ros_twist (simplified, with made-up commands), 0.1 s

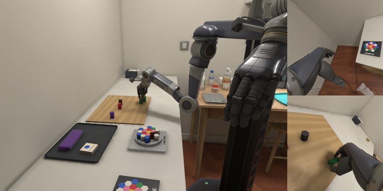R 211 -584 44, 0 0 -100, -32 -95 0, 19, tips 15 23 125, 15 71 126, 7 43 74, -10 40 66, -21 40 59. L 559 240 353, 0 0 -100, -100 0 0, 96, tips 15 12 123, 21 -106 124, 4 -106 125, -13 -107 122, -28 -104 102. Base. Camera 957 401 522, -58 -74 -34, -79 62 -1

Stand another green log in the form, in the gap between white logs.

right_twist: {linear: {x: 0.000, y: 0.000, z: 0.000}, angular: {x: 0.00, y: 0.00, z: 0.00}}
right_gripper: {position: 0.017}
right_thumb: {thumb_x: -0.001, thumb_y: 0.031, thumb_z: 0.000}
right_index: {index_x: 0.001, index_y: -0.026, index_z: 0.000}
right_middle: {middle_x: 0.000, middle_y: 0.000, middle_z: 0.000}
right_ring: {ring_x: 0.000, ring_y: 0.000, ring_z: 0.000}
right_little: {little_x: 0.000, little_y: 0.000, little_z: 0.000}
left_twist: {linear: {x: 0.000, y: 0.000, z: 0.000}, angular: {x: 0.00, y: 0.00, z: 0.00}}
left_gripper: {position: 0.096}
left_thumb: {thumb_x: 0.000, thumb_y: 0.000, thumb_z: 0.000}
left_index: {index_x: 0.000, index_y: 0.000, index_z: 0.000}
left_middle: {middle_x: 0.000, middle_y: 0.000, middle_z: 0.000}
left_ring: {ring_x: 0.000, ring_y: 0.000, ring_z: 0.000}
left_little: {little_x: 0.000, little_y: 0.000, little_z: 0.000}
cmd_vel: {linear: {x: 0.000, y: 0.000}, angular: {z: 0.00}}
